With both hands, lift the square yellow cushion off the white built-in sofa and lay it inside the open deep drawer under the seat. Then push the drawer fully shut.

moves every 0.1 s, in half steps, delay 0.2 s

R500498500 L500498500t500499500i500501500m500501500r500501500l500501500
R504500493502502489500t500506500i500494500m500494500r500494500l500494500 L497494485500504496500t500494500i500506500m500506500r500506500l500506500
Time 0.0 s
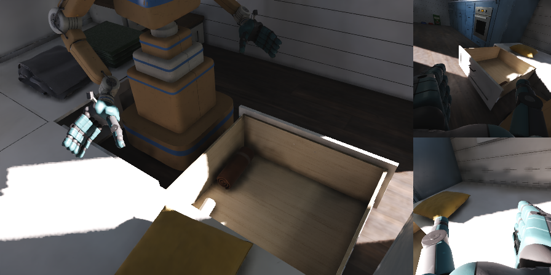C542 R384690460495529404401514510157t500404681i543593684m514593684r486593684l457593684e347618571 L553689620523529407406482471156t500597680i543407683m514407683r486407683l457407683e479621713

R512506484503506474500t500511500i500489500m500489500r500489500l500489500 L495486460497508489500t500488500i500512500m500512500r500512500l500512500
R521512473506510457500t500511500i500489500m500489500r500489500l500489500 L495478432497514482500t500488500i500512500m500512500r500512500l500512500
R527516465511516446500t500510499i500489500m500489500r500489500l500489500 L494474411496518475500t500490500i500511500m500511500r500511500l500511500
R532516461512518440500t500509499i500489500m500489500r500489500l500489500 L490472402495520472500t500490499i500504500m500504500r500504500l500504500
R534516462513518438500t500509499i500489499m500489499r500489499l500489499 L488470401495522472500t500497500i500504500m500504500r500504500l500504500
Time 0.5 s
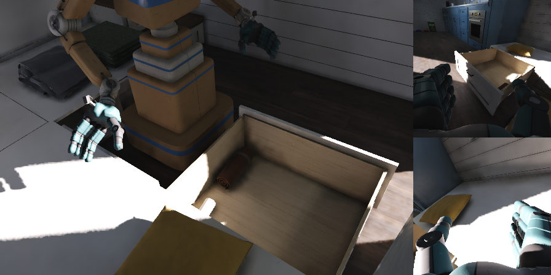C542 R388692454497535406410540518139t500415681i543580684m514580684r486580684l457580684e347619565 L552685607518524405402493480138t500584681i543420684m514420684r486420684l457420684e479627706

R534516462513520438500t500510499i500490499m500490499r500490499l500490499 L490472402495522472500t500497500i500504500m500504500r500504500l500504500
R534516462514520441500t500509500i500496500m500496500r500496500l500496500 L490474406496522470500t500501500i500499500m500499500r500499500l500499500
R534514465515522442500t500504500i500497500m500497500r500497500l500497500 L489476411495522469500t500493501i500502500m500502500r500502500l500502500
R533512466515522442500t500499500i500499500m500499500r500499500l500499500 L490476413494522471500t500499500
R535512467516524440500t500503500i500497500m500497500r500497500l500497500 L491476416495522472500t500497500i500501500m500501500r500501500l500501500
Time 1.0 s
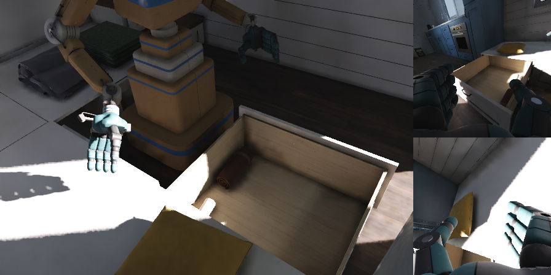C542 R397698444502546411451578539116t500427681i543569684m514569684r486569684l457569684e348621551 L549679581505516401402520499130t500580681i543423684m514423684r486423684l457423684e482639690

R535510467517524443500t500502500i500499500m500499500r500499500l500499500 L493478420496522470500t500488502i500505501m500505501r500505501l500505501
R537508468519526444500t500503500i500498500m500498500r500498500l500498500 L494480423496524470500t500500499i500501500m500501500r500501500l500501500
R536508470519528444500t500508500i500497500m500497500r500497500l500497500 L494480427495524472500t500493501i500504500m500504500r500504500l500504500
R536506470518528446500t500501500i500501500m500501500r500501500l500501500 L496482431495522472500t500504498i500498499m500498499r500498499l500498499
R536502470518530446500 L499482434495522472500i500499499m500499499r500499499l500499499
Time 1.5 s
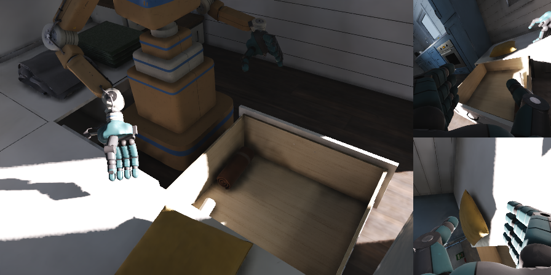C542 R407702435510556418509582557111t500430681i543566683m514566683r486566683l457566683e351622539 L547674559488513402413546517120t500574682i543427684m514427684r486427684l457427684e490646672

R536500470520530445500i500502500m500502500r500502500l500502500 L499482437495522469500
R536500470521530448500 L498482439495522469500
R536500470521532448500 L498484439495520472500
R536498470521534448500 L500484440495520472500t500501500
R535496472521534448500 L500484440496522470500
